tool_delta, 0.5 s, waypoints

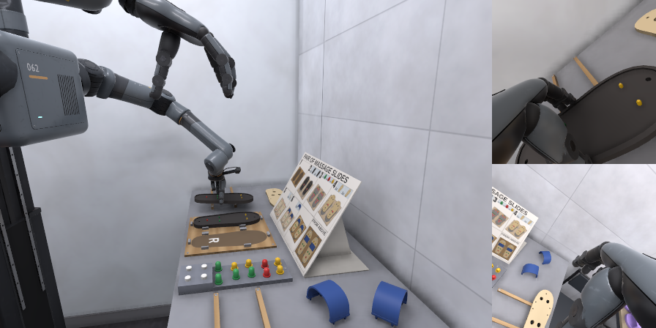R -88 -18 460, 0 100 0, 100 0 1, 96, tips 17 -13 122, 29 106 123, 6 107 125, -18 107 121. L -126 419 1151, -1 100 6, 13 6 -99, 93, tips 16 8 123, 29 -102 125, 6 -101 125, -13 -42 57. Base. Camera 479, -1 23 97, 100 3 0

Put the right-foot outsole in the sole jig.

R500500500 L502688486500500500485t500488503i500506502m500504500r500501501 B500500500
